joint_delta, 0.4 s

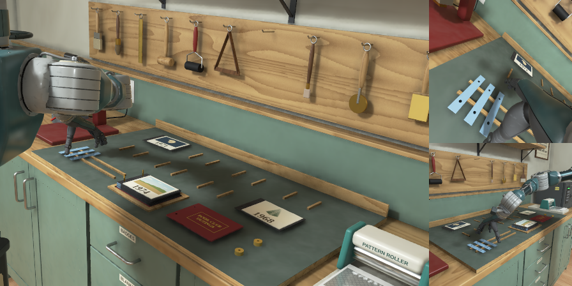R joints 77 -1 -99 56 45 -80 101, 672 68 61, 3 -1 -100, 84 -55 3, 96, tips 15 -12 123, 24 127 113, 4 126 121, -15 127 113, -28 76 109. Torso joints 711. Base. Camera -818 -535 612, 95 8 -31, 11 -99 6

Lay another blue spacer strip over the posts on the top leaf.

R456488539463447506484500t500500500i500500500m500500500r500500500l500500500 B500500500
